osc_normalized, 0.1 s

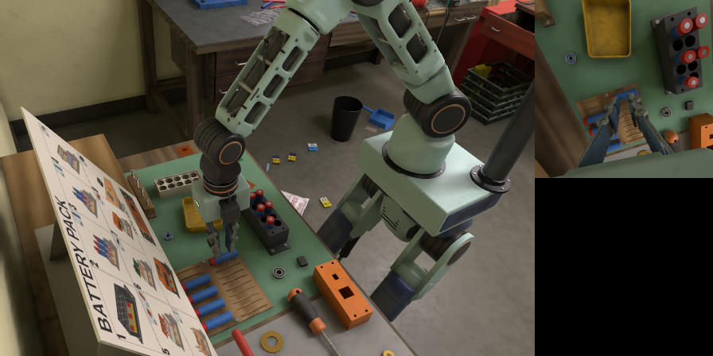R 500 -47 60, -6 1 -100, -100 5 6, 19. Base. Camera 790 469 795, -44 -60 -67, -85 51 11

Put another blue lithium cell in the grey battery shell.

[0.018, 0.000, 0.003, 0.023, 0.009, 0.293, 0.72, 0.000, 0.000, 0.000]
